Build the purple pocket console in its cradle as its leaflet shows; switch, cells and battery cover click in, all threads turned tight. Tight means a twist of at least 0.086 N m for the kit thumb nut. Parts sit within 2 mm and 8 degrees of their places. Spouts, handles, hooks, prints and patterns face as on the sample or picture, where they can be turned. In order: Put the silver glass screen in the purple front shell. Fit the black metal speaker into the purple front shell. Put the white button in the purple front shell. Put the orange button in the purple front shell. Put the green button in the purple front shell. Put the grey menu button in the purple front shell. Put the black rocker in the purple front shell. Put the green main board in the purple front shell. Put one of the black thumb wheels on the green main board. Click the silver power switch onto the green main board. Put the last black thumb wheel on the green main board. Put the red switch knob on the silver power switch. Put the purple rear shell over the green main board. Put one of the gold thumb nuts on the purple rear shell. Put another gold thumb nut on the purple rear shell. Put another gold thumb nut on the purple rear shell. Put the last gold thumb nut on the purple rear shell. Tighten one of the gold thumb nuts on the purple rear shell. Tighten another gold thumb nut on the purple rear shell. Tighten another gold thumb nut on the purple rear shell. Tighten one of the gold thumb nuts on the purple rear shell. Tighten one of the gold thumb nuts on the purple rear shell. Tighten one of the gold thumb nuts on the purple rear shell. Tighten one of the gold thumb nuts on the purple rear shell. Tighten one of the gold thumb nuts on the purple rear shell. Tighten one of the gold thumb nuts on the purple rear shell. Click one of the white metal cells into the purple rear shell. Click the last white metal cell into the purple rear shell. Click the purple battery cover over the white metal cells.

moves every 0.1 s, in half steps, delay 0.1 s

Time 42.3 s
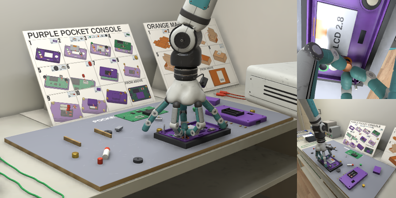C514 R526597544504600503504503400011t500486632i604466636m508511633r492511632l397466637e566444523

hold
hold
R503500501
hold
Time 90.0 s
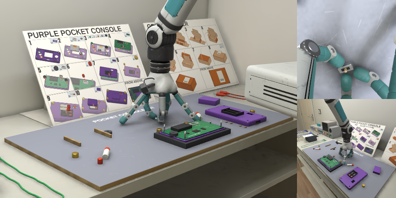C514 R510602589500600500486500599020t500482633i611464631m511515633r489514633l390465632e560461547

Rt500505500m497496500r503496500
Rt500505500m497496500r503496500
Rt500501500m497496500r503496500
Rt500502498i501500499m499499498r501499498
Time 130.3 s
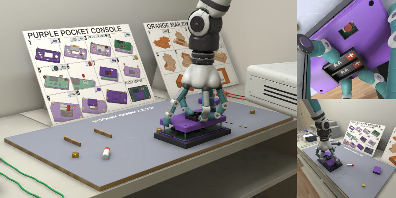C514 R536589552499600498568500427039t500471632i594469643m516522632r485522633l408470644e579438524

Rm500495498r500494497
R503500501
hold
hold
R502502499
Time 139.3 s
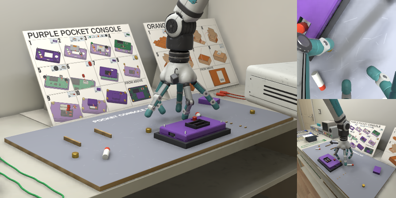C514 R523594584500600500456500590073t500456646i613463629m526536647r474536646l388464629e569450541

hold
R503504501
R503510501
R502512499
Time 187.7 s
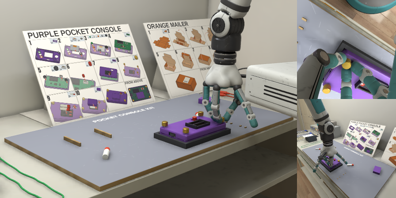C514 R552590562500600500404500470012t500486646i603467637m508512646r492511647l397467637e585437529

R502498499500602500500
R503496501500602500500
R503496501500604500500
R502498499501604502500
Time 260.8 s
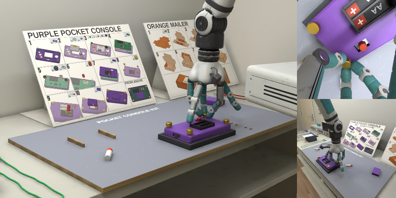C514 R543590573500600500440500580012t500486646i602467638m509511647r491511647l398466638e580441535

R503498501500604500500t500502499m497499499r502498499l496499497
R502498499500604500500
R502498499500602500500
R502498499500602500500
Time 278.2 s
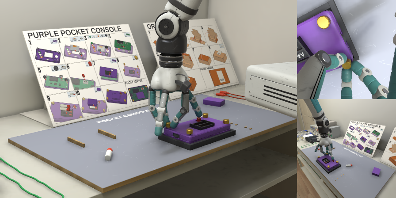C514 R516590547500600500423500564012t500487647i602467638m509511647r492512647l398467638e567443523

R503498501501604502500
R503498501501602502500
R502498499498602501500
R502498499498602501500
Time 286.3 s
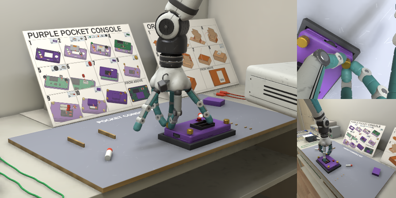C514 R516590547500600500471500596012t500486647i602467638m508511647r492511647l398467638e567443523

R502498499500602500500
R502498499500602500500
R502496499500602500500
R503498498500604500500
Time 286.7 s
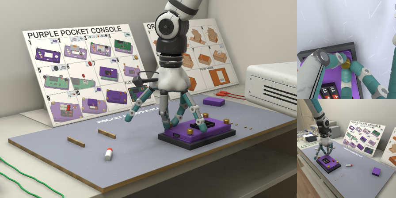C514 R515590548500600500546500589012t500486647i602467638m509510647r491512647l398467638e567443523

R504498500500604500500
R503498501500602500500
R502498499500602500500
R502498499500602500500
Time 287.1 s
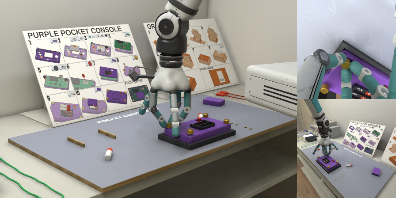C514 R516590548500600500595500532012t500486647i602467638m508510647r491512647l398467638e567443523

R502498499500594500500
R502498499500556500500
R502498499501518502500
hold
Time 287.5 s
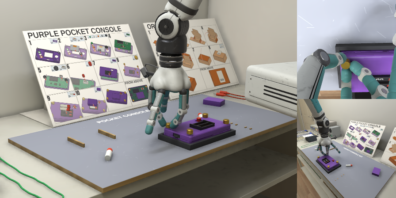C514 R516590547500600500598500480012t500486647i602467638m508510647r491512647l398467638e567443523

R502498499500500500500
hold
hold
R502498499500498500500t500502499m497499499r502498499
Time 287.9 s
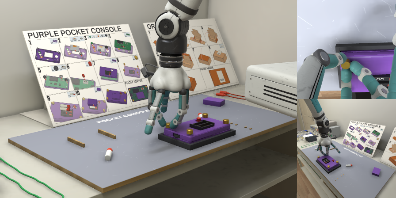C514 R516590547500600500598500479012t500486647i602467638m508510647r491512647l398467638e567443523

R502498499500496500500t500501500m499500500r501499500
R503498501500490500500t500499500m500501500r499500500
R503498501500478500500m501501500r499500500
R503498498501446502500t500499500r499501500
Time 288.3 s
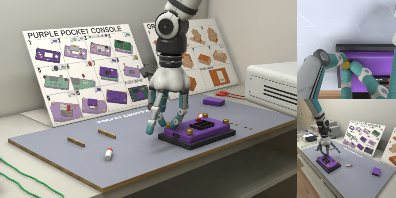C514 R515590548500600500599500484013t500485647i602467638m508511647r490512647l398467638e567443523

R503498498501414502500t500498500m501501500
R503498501500400500500t500496500m502503500r499504500
R503498501500398500500t500496500
R502498499500398500500t500498500i502499499m502503500r499502500l498499499
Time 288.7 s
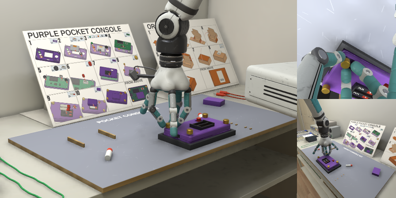C514 R515590548500600500589500546018t500482647i602467638m510513647r489514647l398467638e567443523

R502498499500398500500i506498495l494498495
R502498499500398500500i508498494l493497494
R504498500500398500500i504499496
R504498500500396500500i504499496l492497493
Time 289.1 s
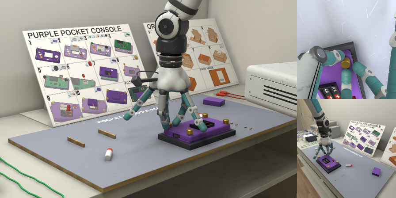C514 R515590547500600500532500595022t500481647i606465635m511515647r489515647l394466636e567443523

R502498499500396500500i505498495
R502498499500398500500
R502498499500398500500l497499497
R503498501500398500500
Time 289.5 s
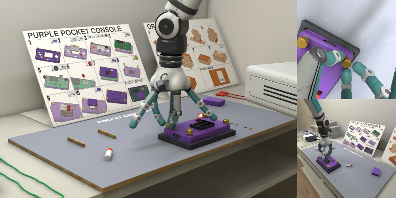C514 R516590547500600500466500594022t500481647i611464630m511515647r489515647l388463630e567443523

R502498499500398500500
R502498499500398500500
R502498499500398500500
R504498500500398500500
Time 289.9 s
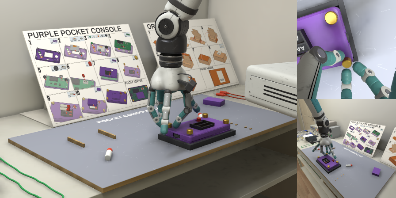C514 R515590547500600500406500535022t500481647i612463629m511515647r489515647l389464631e567443523

R504498500500396500500
R502498499500396500500
R502498499500398500500
R502498499500398500500
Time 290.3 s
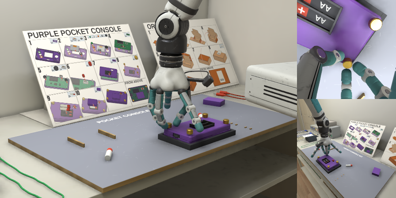C514 R515590547500600500409500460022t500481647i612463629m511515647r489515647l389464631e567443523

R502498499500398500500
R502498499501398502500
R504498500501398502500
R504498500500398500500
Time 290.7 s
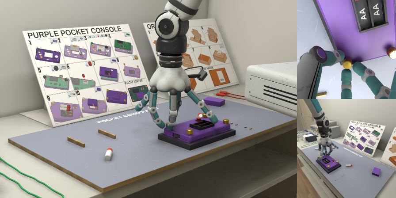C514 R515590547500600500462500407022t500481647i612463629m511515647r489515647l389464631e567443523

R502498499500396500500
R502498499500396500500
R502498499500398500500
R503498501500398500500
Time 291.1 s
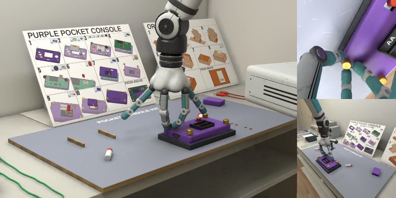C514 R516590547500600500529500404022t500481647i612463629m511515647r489515647l389464631e567443523

R503498501500408500500
R502498499501444502500
hold
R503498498500498500500
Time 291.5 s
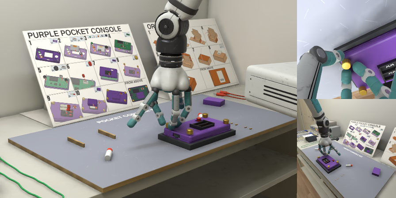C514 R515590547500600500580500440022t500481647i612463629m511515647r489515647l389464631e567443523

hold
hold
R503498501500502500500t500503500m498498500r502497500
R503498501500506500500t500506500m496495500r504495500
R503498501500512500500
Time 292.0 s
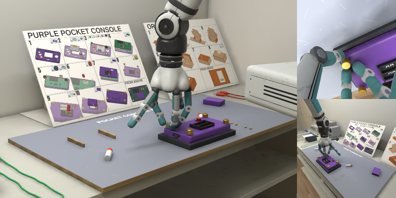C514 R516590547500600500579500439020t500482647i612463629m511514647r489514647l389464631e567443523

R502498499500522500500t500506499m496495499r504494499
R502498499500552500500t500504500m496495499r501499499
R502500499501584502500t500503498m498497498r502496497
R503500501501600502500t500504497i496501503m497497497r502495497l501501501
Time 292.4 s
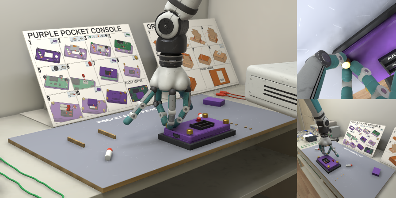C514 R516590547500600500558500419012t500487648i612463629m508510648r492513648l389464631e567443523

R502500499500602500500i495502504m496498497r502494497l502501502
R502498499500602500500i495502504r502495498l503501502
R503498501500602500500i497501503l502501502
R503498501500604500500i497501503
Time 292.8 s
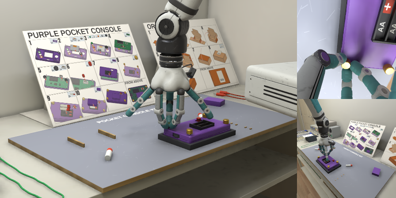C514 R516590547500600500485500401011t500487647i608465633m508510647r492512647l392465634e567443523

R503498501500604500500i497501503l504501503
R502498499500602500500i495502504l501500501
R503498501500602500500
R501498502500602500500l501500500
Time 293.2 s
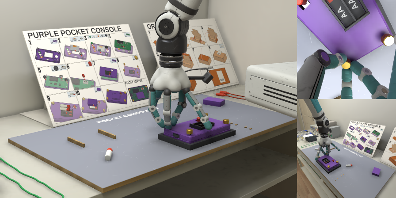C514 R516590547500600500421500439012t500487646i604466637m509510647r492512648l394466635e567443523

R503498501500604500500l501500500
R502498499500604500500
R503498501501602502500m495498498l503501502
R503498501500602500500
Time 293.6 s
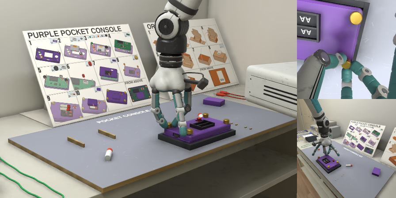C514 R516590547500600500400500503011t500487646i602467638m509510647r492512647l395466636e567443523

R502498499500602500500
R503498501500602500500
R503498501500604500500
R504498500500604500500
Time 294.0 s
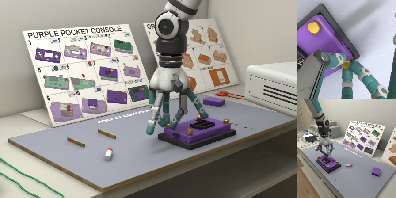C514 R515590548500600500437500578012t500486647i602467638m508510647r493513648l398467638e567443523

R504498500500602500500r498492497
R504498500500602500500m498497498
R506498499500604500500r498492498
R506498499500604500500
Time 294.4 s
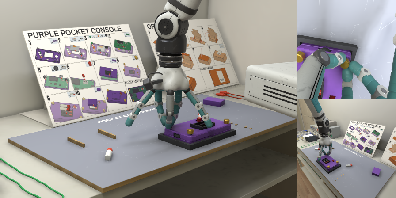C514 R515590548500600500509500600010t500485647i602467638m507509646r492512647l398467638e567443523

R503498498500602500500m498498499r503497498
R503498498500602500500
R503498498500604500500
R502498499500604500500
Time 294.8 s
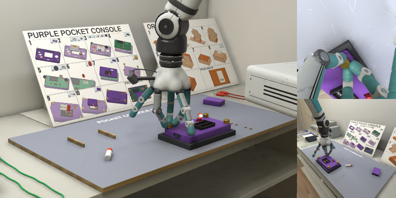C514 R516590548500600500576500565011t500486647i602467638m508509647r494513647l398467638e567443523

R502498499500602500500m496498498r501495498
R502498499501602502500
R502498499501592502500
R502498499500556500500
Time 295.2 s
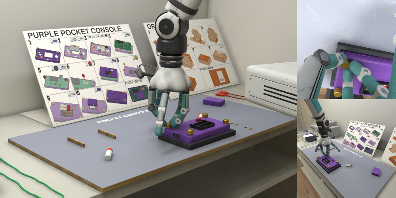C514 R516590548500600500600500495011t500486647i602467638m508509647r494513647l398467638e567443523

hold
hold
Rt500503499r502496498
Rt500502499m498499499r501498499
R502498499501496502500t500499500m501500500r499500500
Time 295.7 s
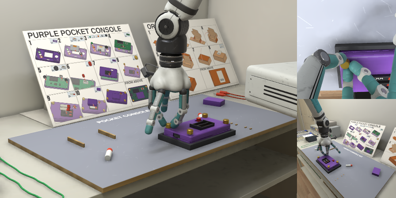C514 R516590548500600500598500479011t500486647i602467638m508509647r494513647l398467638e567443523

R502498499501490502500
R502498499500478500500t500499500m500501500r499501500
R502498499500446500500t500499500m500501500
R502498499500414500500t500498500m501502500r499501500
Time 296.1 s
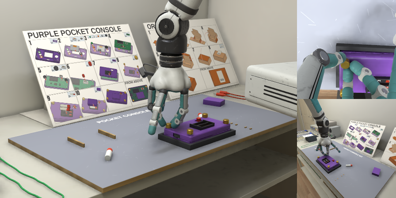C514 R516590547500600500600500492014t500485647i602467638m508511647r493514647l398467638e567443523

R502498499500400500500t500496500m503504500r497504500
R503498501500398500500
R504498500500398500500i504499497m502503500r497502500l496499497
R504498500500398500500i507498494r498500500l493498495
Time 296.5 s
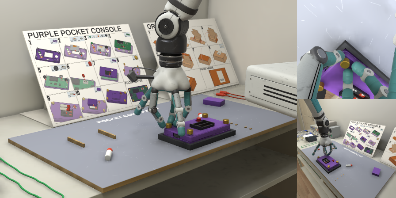C514 R515590548500600500579500562021t500481647i602467638m511514647r491517647l398467638e567443523

R502498499500398500500i508497493r499498500l491497493
R502498499500398500500i507497494l493498494
R502500499500396500500
R502498499500396500500i503499498l497499498
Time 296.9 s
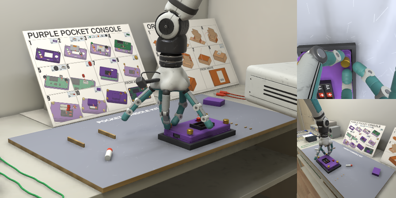C514 R515590547500600500523500597022t500481647i610464632m511515647r489516647l390464632e568443523

R503498501500398500500r500500499
R503498501500398500500
R503498498500398500500
R503498498500398500500l499500499
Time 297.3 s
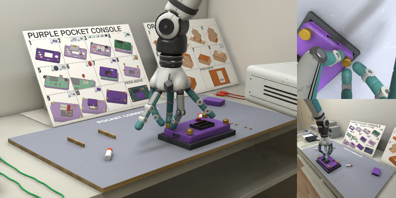C514 R515590548500600500441500580022t500481647i613463629m511515647r489515646l388464630e568443523

R502498499500398500500
R503498501500398500500
R503498501500396500500
R502498499500396500500l498499498
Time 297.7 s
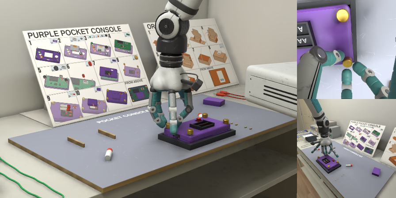C514 R516590548500600500401500517022t500481647i613463629m511515647r489516646l389464631e568443523

R502498499500398500500
R503498498500398500500
R503498498500398500500
R502498499501398502500
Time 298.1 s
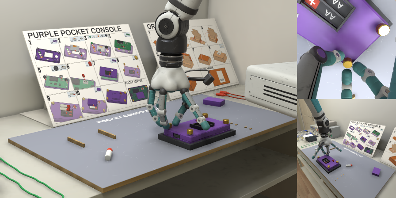C514 R516590547500600500418500443022t500481647i613463629m511515647r489516646l387463629e568443523

R503498501501398502500
R503498501500398500500
R502498499500396500500
R502498499500396500500
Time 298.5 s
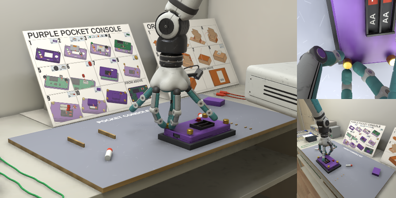C514 R516590548500600500471500404022t500481647i613463629m511515647r489516646l387463629e568443523

R503498498501398502500
R503498501501418502500
R503498501500458500500
R502498499500488500500
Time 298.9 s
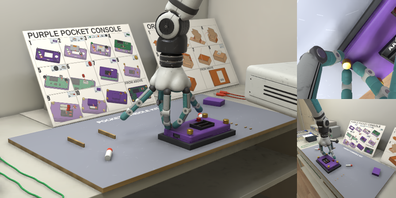C514 R515590548500600500545500410022t500481647i613463629m511515647r489516646l387463629e568443523

hold
hold
R504498500500502500500t500504500m497497500r501498501
R504498500500506500500t500506500m496496500r502496501
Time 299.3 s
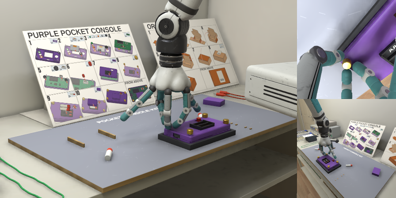C514 R515590547500600500546500411022t500481647i613463629m511515647r489516646l387463629e568443523

R503498501500510500500m496495500r503496500
R502498499500522500500t500506499m496495499r504495499
R502498499500554500500t500506500m499498499r501499499
R502498499500584500500t500503498m498497498r502497498l501500501
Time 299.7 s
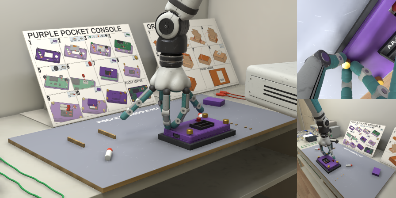C514 R516590547500600500533500406012t500487647i613463629m508511648r491513648l387463629e568443523

R502498499500600500500t500504497i498501502m496497497r502496497l503501503
R502500499500602500500t500503497i496501503l504502504
R502498499500602500500i495501504r502496498l505502504
R503498501500604500500i496501503l504501503
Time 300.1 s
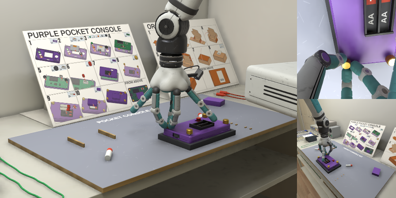C514 R516590547500600500461500408012t500487647i610464632m509510647r492512647l390464632e567443523

R503498501500604500500i494502504
R503498501500602500500i494502505l505501504
R503498501500602500500
R503498501500602500500
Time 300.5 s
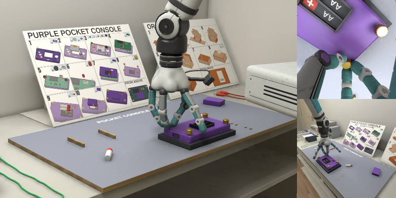C514 R516590547500600500408500461012t500487647i604466637m509511647r492513647l394465635e568443523

R503498501500602500500
R502498499500604500500
R502498499500604500500
R503498501500602500500
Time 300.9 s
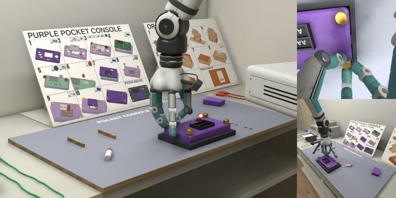C514 R516590547500600500407500537012t500487647i602467638m509511647r492512647l397466638e567443523

R503498501500602500500
R503498501500602500500
R503498501500602500500
R503498501500604500500i501500499m495498498r501497499l499500499
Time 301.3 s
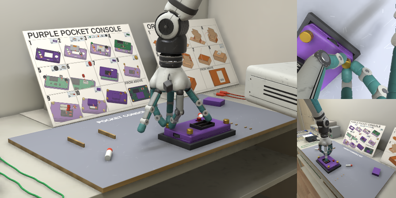C514 R515590547500600500458500591012t500487647i602467638m509510647r492512647l397466638e567443523

R504498500500604500500
R504498500500602500500
R504498500500602500500i499500500l501501501
R503498498500604500500
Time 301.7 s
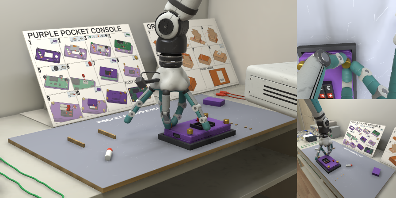C514 R516590547500600500533500594012t500486647i603467637m508511647r492512647l397466637e567443523

R502498499500604500500
R502498499500602500500
R503498498500602500500
R503498498500602500500
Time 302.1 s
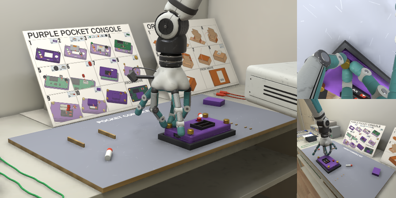C514 R515590548500600499590500544012t500487647i601467638m508511647r492513647l398467638e567443523

R503498498502602499500m497498498r499495498
R502498499502584499500
R502498499501544502500
hold
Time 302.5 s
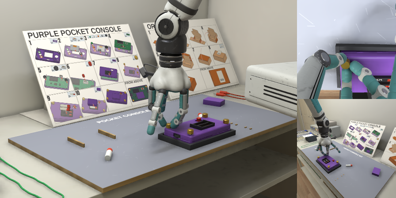C514 R516590548500600500598500480012t500487647i601467638m508510647r491513647l398467638e567443523

hold
Rm497499499r501497498
Rt500501500m499500500r500499500
Rt500499500m501500500r500501500
Rr499500500
Rt500499500m500501500r499501500
Rt500499500m500502500
Rt500497500m501503500r498502500
Rt500496500m502504500r498503500
